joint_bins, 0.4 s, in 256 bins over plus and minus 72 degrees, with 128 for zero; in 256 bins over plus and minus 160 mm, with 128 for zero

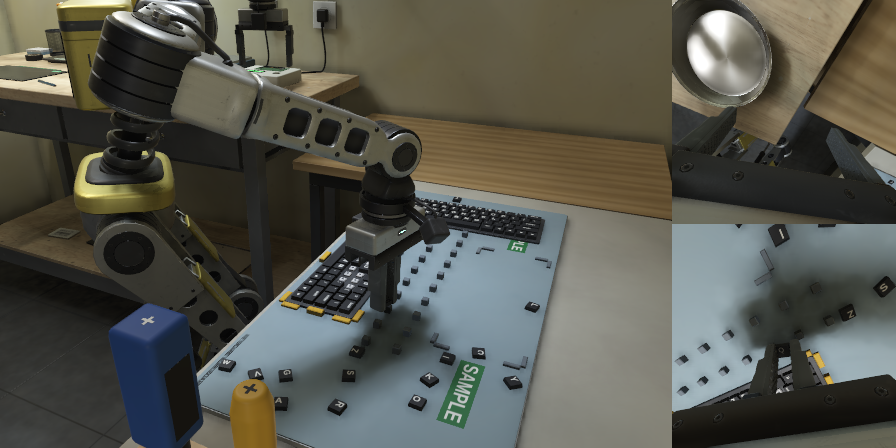R joints 84 104 -109 113 -99 67 -110, 259 -488 42, 0 -1 -100, -86 -52 0, 16. L joints 127 87 -109 135 -75 101 -70, 279 316 236, 0 0 -100, 87 -50 0, 110. Torso joints 373. Base. Camera -3 -1070 452, 29 86 -43, 95 -32 0

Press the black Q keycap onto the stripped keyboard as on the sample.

125 101 131 139 121 132 155 35 128 128 128 128 128 128 128 255 128 128 128 128
